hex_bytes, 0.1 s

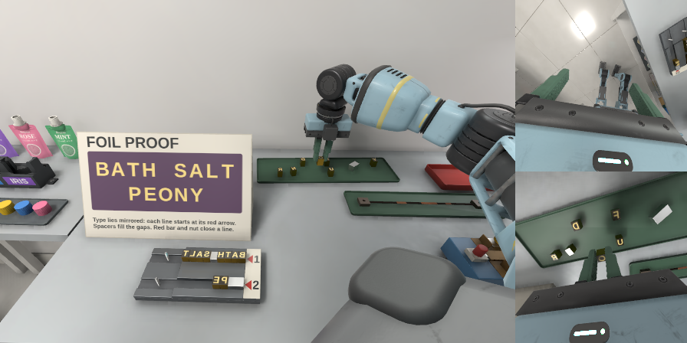R 180 381 564, -1 100 0, 100 1 -1, 16. L -317 147 -35, 0 100 -1, 76 0 65, 110. Base. Head -40 38. Camera 1253, 0 61 79, 100 0 0

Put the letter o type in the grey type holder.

6DE7717E88007F76ECFFF800800800800800800000800800800800800
